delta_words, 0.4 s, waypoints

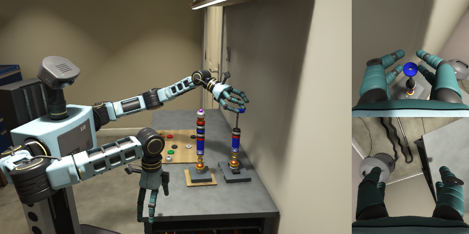R -81 550 658, 0 100 0, 31 0 95, 112, tips 19 -66 131, 19 66 131, -19 66 131, -19 -66 131. L 256 334 972, 67 39 -63, -68 1 -73, 22, tips 19 19 130, 19 -19 130, -19 -23 131, -19 24 131. Base. Camera 658, -1 36 93, 100 2 0

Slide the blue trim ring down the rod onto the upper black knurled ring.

R right 0 tipaway 0 L left 8 down 10 away 6 tipleft 1 close 1t500500500i500501501m500504499r500494499 B500500500
